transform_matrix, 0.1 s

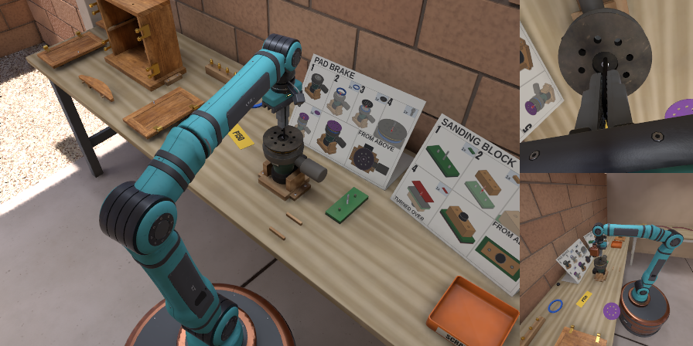R 500 30 256, 0 0 -100, -98 19 0, 5. Base. Camera -327 -559 1084, 54 45 -71, 60 -80 -5
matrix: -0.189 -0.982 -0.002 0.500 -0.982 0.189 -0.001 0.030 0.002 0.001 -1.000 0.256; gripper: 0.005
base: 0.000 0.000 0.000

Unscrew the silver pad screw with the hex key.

matrix: -0.753 -0.658 -0.003 0.500 -0.658 0.753 0.000 0.030 0.002 0.002 -1.000 0.256; gripper: 0.000
